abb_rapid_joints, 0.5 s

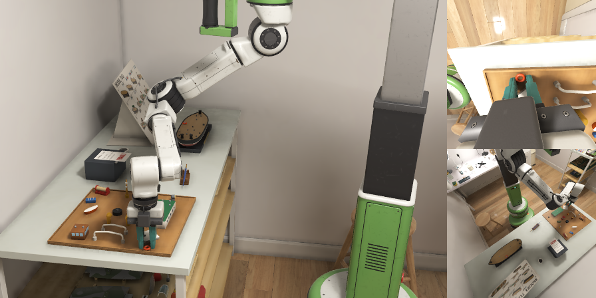R joints -25 60 -106 91 59 -77 12, 509 481 861, 0 0 -100, 93 36 0, 22. Torso joints 575. Base. Camera -148 1606 1692, 33 -86 -39, -93 -37 2
MoveAbsJ [-24.7,59.9,-106.0,90.5,58.9,-76.7,12.2], vmax, fine, tool0;
g_MoveTo 22.0;
Set_torso [575.1];
Set_base [0.0,0.0,0.0];

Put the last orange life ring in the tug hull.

MoveAbsJ [-24.2,61.5,-105.8,92.8,60.2,-77.6,13.2], vmax, fine, tool0;
g_MoveTo 16.2;
